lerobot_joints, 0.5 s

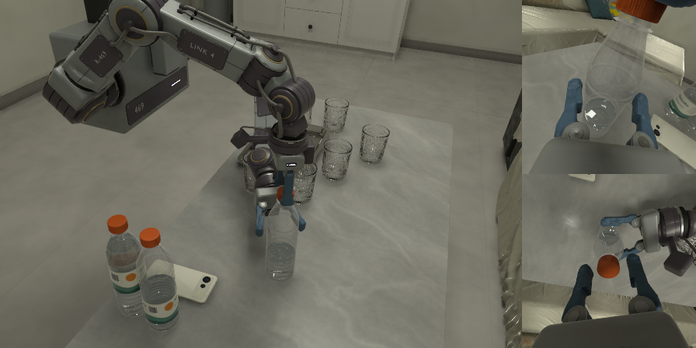R joints 140 3 13 81 21 -58 141, 472 -201 230, 0 0 -100, -49 87 0, 49. L joints 89 -10 44 70 -24 25 -70, 468 -192 124, 54 -81 -21, -83 -55 -1, 72. Torso joints 121. Base. Camera 649 -804 701, -28 77 -58, 93 37 3
{"right_j1.pos": 139.6, "right_j2.pos": 3.4, "right_j3.pos": 13.2, "right_j4.pos": 81.3, "right_j5.pos": 21.4, "right_j6.pos": -57.8, "right_j7.pos": 140.5, "right_grip.pos": 68, "left_j1.pos": 88.9, "left_j2.pos": -9.9, "left_j3.pos": 44.0, "left_j4.pos": 70.4, "left_j5.pos": -24.2, "left_j6.pos": 25.1, "left_j7.pos": -69.8, "left_grip.pos": 100, "t1.pos": 120.7, "forward.pos": 0.0, "left.pos": 0.0, "turn_left.pos": 0.0}

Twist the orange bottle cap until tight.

{"right_j1.pos": 151.4, "right_j2.pos": 5.1, "right_j3.pos": 9.5, "right_j4.pos": 90.7, "right_j5.pos": 18.3, "right_j6.pos": -60.8, "right_j7.pos": 128.4, "right_grip.pos": 68, "left_j1.pos": 94.9, "left_j2.pos": -2.6, "left_j3.pos": 40.9, "left_j4.pos": 87.6, "left_j5.pos": -30.5, "left_j6.pos": 31.7, "left_j7.pos": -74.6, "left_grip.pos": 100, "t1.pos": 120.4, "forward.pos": -0.1, "left.pos": 0.1, "turn_left.pos": 0.0}
